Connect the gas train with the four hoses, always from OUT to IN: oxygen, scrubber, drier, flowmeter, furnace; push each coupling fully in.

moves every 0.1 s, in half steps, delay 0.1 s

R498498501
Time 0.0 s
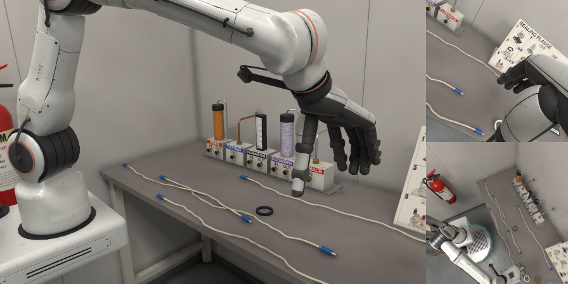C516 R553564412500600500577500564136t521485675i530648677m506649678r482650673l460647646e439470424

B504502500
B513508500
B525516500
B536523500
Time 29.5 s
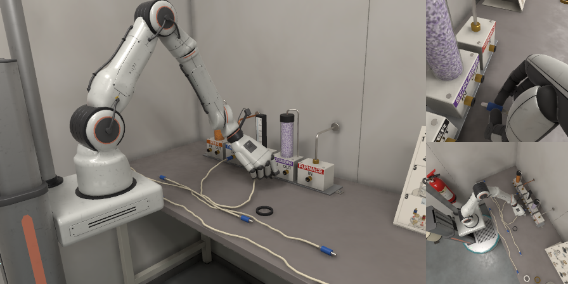C516 R546626566525588541564517425000t526552654i526580656m509565586r486563577l468560570e461482522

R514498511500496500500t503513494i502488493l501499502
R511498510500504500500t503514494i502487493r500500501
R509498509500510500500t503512495i502488494m500500501
R510498508498516501500t504514493i503486492
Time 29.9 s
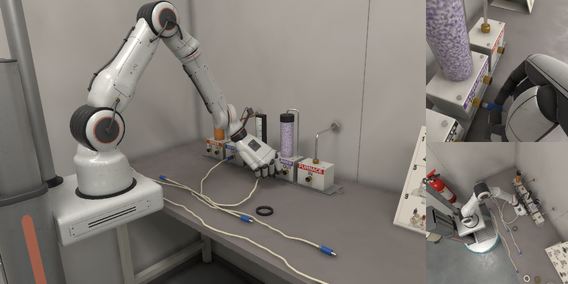C516 R549626569523588541566517427000t526551654i526581657m509564588r485562578l468559571e462483523

R514496511497524503500t505517492i504484490
R514496511497524503500t506520490i504481488
R517498512497520503500t507523488i503479487
R517496512498514501500t504526486i501477485
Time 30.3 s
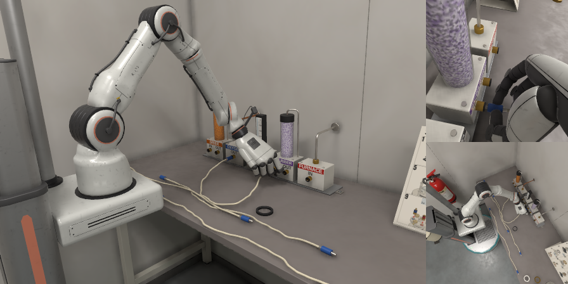C516 R550626570527589536554517418000t523551654i529580656m509564588r485562579l468559572e463486526

Rt506527486i504476485
hold
Rt508526485
hold
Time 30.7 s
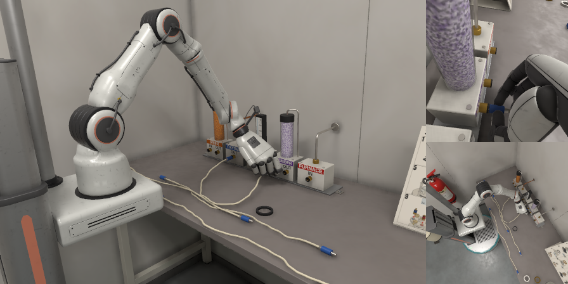C516 R552626571529590534549516415000t520551654i526580656m509564588r485562579l468559572e464487528

hold
R506498499502494499500
R503498497502488499500
R500498496502484499500
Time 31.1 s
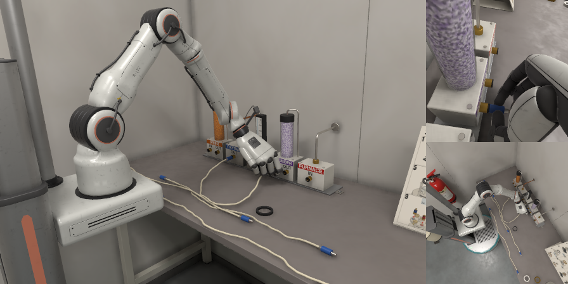C516 R552626571528589535552516416000t520551654i526580656m509564588r485562579l468559572e464487528

R499498494502486499500
R498498495502492499500
hold
hold
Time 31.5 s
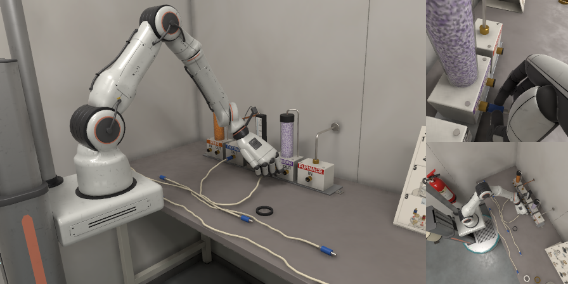C516 R552626571526589538559517421000t522551654i526579656m509564588r485562579l468559572e463485526

Rt504521489i503482489
Rt501507497i501493497
Rt499499500i499500500
Rt499499500i498501500
Rt500498500i499502500
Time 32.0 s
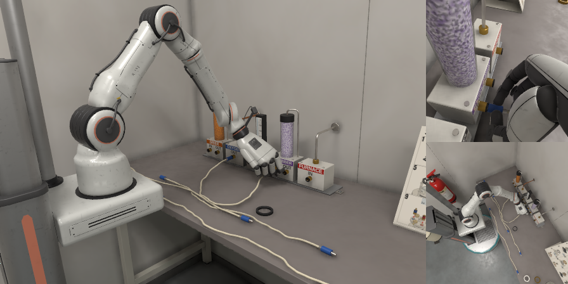C516 R551626570526589538559517421001t522550655i527580656m509564588r485562579l468559572e463485525

Rt500498499i499502499
Rt500495500i499506500m500499503r500499502l500499502
Rt501495500i499507500m500498509l502496504
Rt502498500m500497510r500497508l501499506
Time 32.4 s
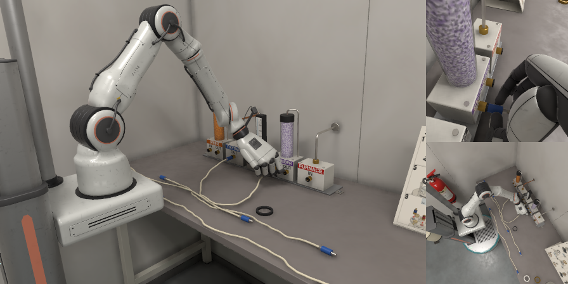C516 R551626570526589538559517421007t522546654i525585656m509564590r486561580l468559573e463485525

Rt502500500m500498510r500498505l502497506
R499494498m500500508r500498509l501499508
R499478492i500499500m500500503r500499507
R497462484t500498500i499502500m500501503r500499506l500501504
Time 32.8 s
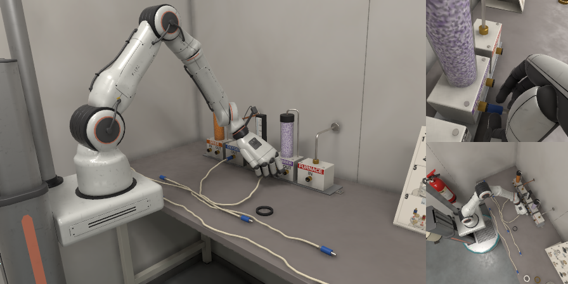C516 R551625570526589538559517421009t524544654i525589656m509561603r486558589l470555581e463485525

R498458466499506498500l500500502
R500464447499516498500i500502500
R504472426497526499500r500500501l501500501
R507480409496532500500m500500501
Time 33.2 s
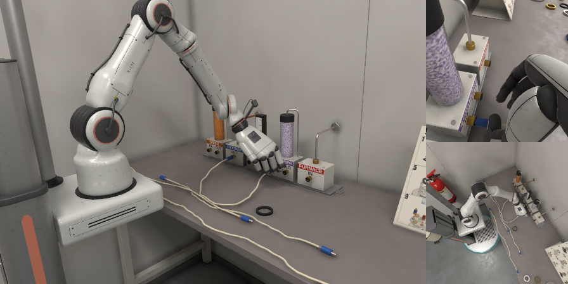C516 R551617561530589536553516416013t524543654i525591656m509562605r486557593l469555584e459480520

R508488402496534500500
R508492400496536500500
R509494404496538500500
R510496406493536499500
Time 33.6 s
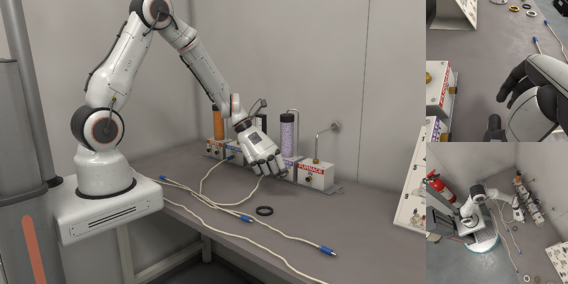C516 R553614540538589525530514405013t524542654i525591656m509562605r486557594l470556585e459477515

R510498406493536499500
R510500406494538501500
R511500407494538501500
R509502408493536499500
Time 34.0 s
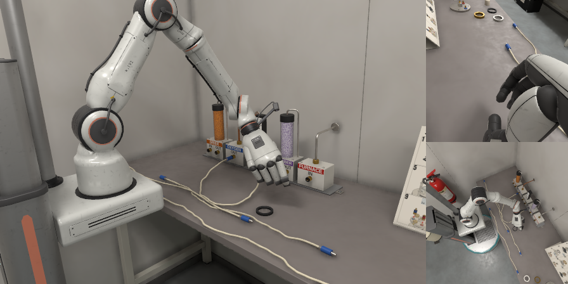C516 R556614519543590511503510401013t524542654i525591656m509562605r486557594l470556585e462478511

R510504410493536499500
R510504414495536498500
R510506414495536498500
R510506414493536499500
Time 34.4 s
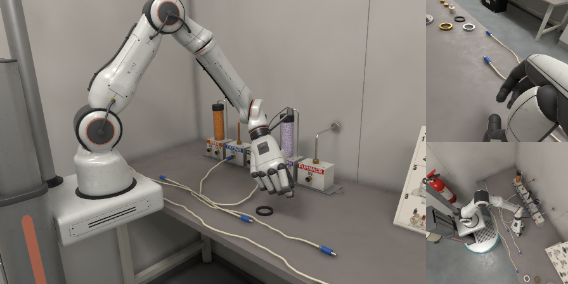C516 R557615499544590496476507403013t524542654i525591656m509562605r486557594l470556585e468480507

R512508414493536499500
R512510415495536498500
R510512419495536498500
R510514419493536499500
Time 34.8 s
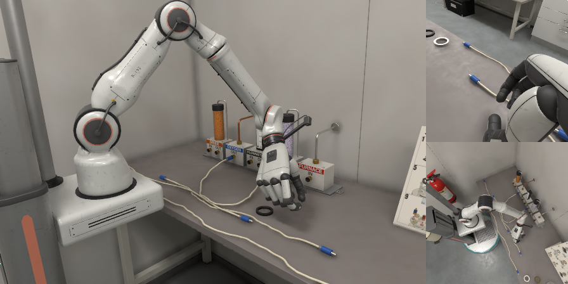C516 R560617479542589481452504413013t524542654i525591656m509562605r486557594l470556585e476485503

R509516423493534499500
R509518432496532500500
R507518447496526500500
R505516463496518500500
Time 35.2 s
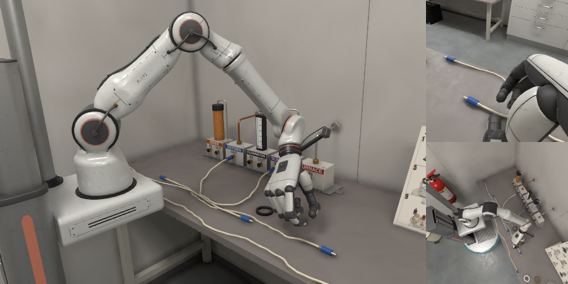C516 R561621463535588468431501428013t524542654i525591656m509562605r486557594l470556585e485493498

R502510484497508499500
hold
hold
hold
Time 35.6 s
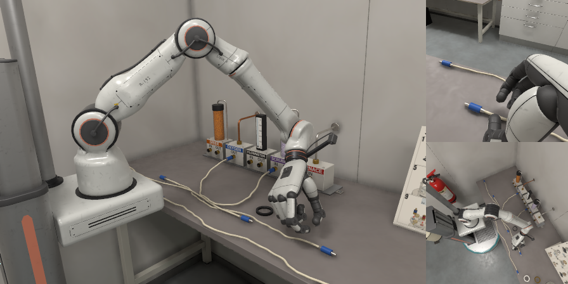C516 R562623459533588465427500432013t524542654i525591656m509562605r486557594l470556585e489497496

R497498499
hold
R496496500
hold
hold
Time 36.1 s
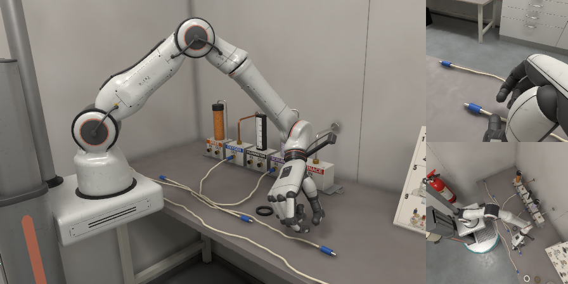C516 R561623459533587465427500431013t524542654i525591656m509562605r486557594l470556585e489496496

hold
R510506482500502500500
R519514465500504500500
R522522457500504500500
R521524460499504498500t500502500i500498500
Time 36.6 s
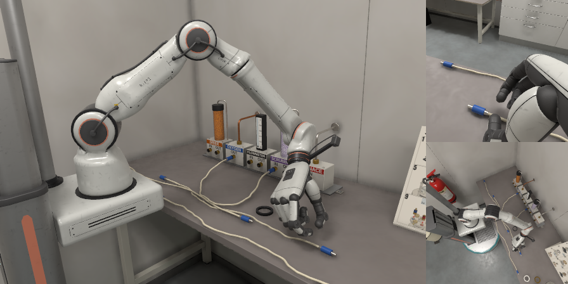C516 R564625456532588464426500432013t524542654i525591656m509562605r486557594l470556585e491499495

R516530468499506498500t501504499i500497499m500500499r500500499l500500499
R511534480500506500500t500502500i500498500m499500500r500499500l501500500
R505534491t500503499i500496499m500500499r500500499l500500499
R499526498t501508497i501492497m500500496r500500496l500500497
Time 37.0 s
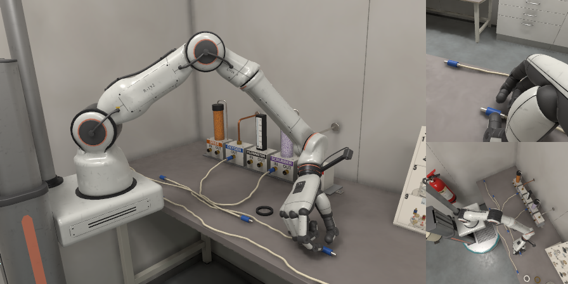C516 R568631449531588463423500436009t525545654i525589656m509562605r486557593l470556584e496506491

R496512500t501500500i500499500m500500501r500501500l501500500
Rt500497502i500503502r500500502l500500501
R498500501t499493503
Rt499496502i500499501l500500501
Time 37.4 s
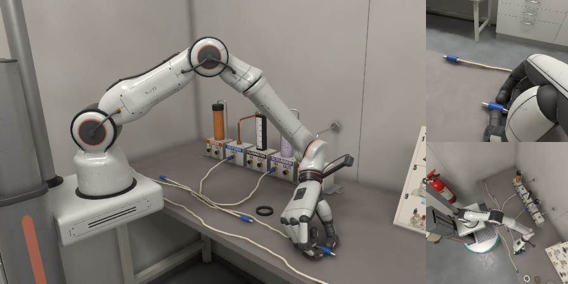C516 R568635448531588463423500436005t526548653i525586655m509561605r486557593l470555584e497509491

Ri500496501
Rt499499501
Ri500496501
Ri500495501
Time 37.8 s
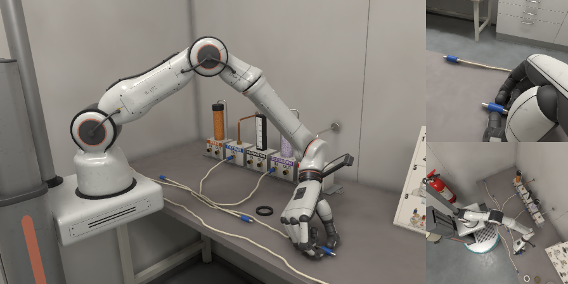C516 R568635448531588463423500436006t525546654i526584656m509562606r486557594l470555585e497508491

Ri500495500
Ri500495500
Rt500510497i501492496m500500498r500500498l500500498
Rt501520492i503484490m500500495r500500496l501500496
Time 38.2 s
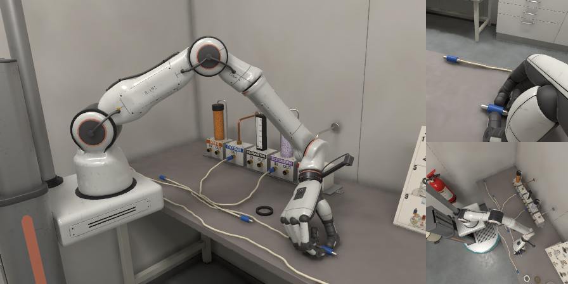C516 R568635448531588463423500436004t525546654i526580657m509562605r486557594l470555585e497508491

Rt503528486i505477484r500500496
Rm500500495r500500496l501501496
Rt502526487i505476485m500500495r500500496l501501496
Rr500500496
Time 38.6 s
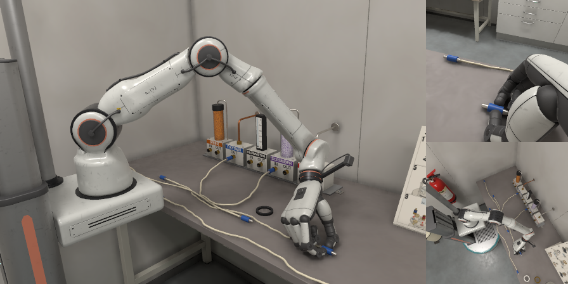C516 R568635448531588463423500436000t526550653i526578655m509562600r486557590l470556580e497509491

Rm500500496r500501496l500501497
Rm500500496r500501496l500501497
R496498500
R496482502m500500496r499501496l500501497
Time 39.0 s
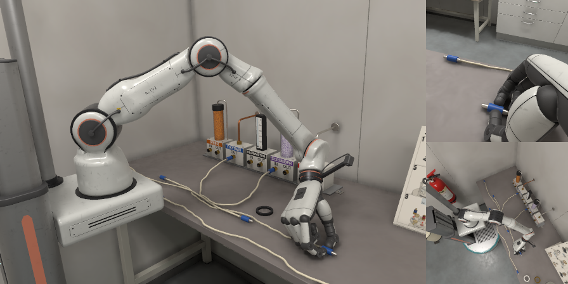C516 R568635448531588463423500436000t526550653i527579656m509562594r486558585l470557576e497509491

R495464509502496499500
R489456534504488500500t502523488i504478486m500501497r499501497l500501498
R481458561507478501500t502520490i504480488m500502498r500502498l500501498
R476462579510472502500t501518492i503482490m500502498
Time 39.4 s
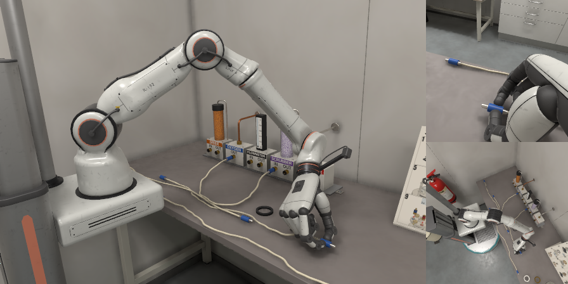C516 R567629452533588466426501433000t525550654i527579656m509562590r486558581l469559573e494503492

R474468584510470502500t502521490i504480488r500502499
R472476585510468502500t503523488i505478486r499502499
R472482585511466504500t503526486i505475483
R471484587512464503500l500500501
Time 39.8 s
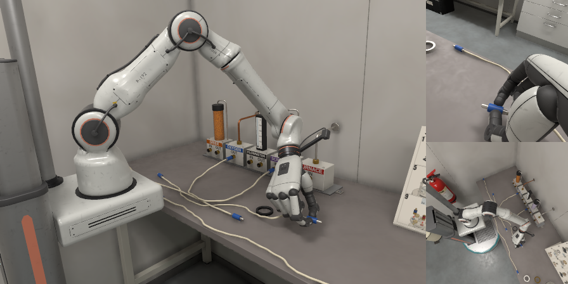C516 R563623471538590480443505418000t525550654i526579656m509564588r486561579l469559572e483491499

R473486587512466503500
R475488586512466501500
R477490585512466501500
R477492585512464503500
